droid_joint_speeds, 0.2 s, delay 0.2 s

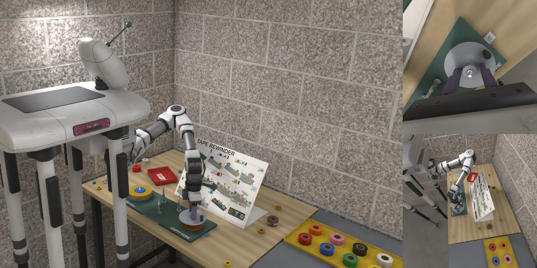R joints -11 105 96 141 85 75 -91, 402 -265 71, 0 0 -100, -60 -80 0, 45. Torso joints 638. Base. Camera -660 -1250 996, 69 62 -36, 68 -73 3

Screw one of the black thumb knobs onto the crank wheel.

[-0.30, 0.20, -0.66, -0.11, -0.65, 0.28, 0.26, 0.49, -0.003, 0.000, 0.000, 0.00]
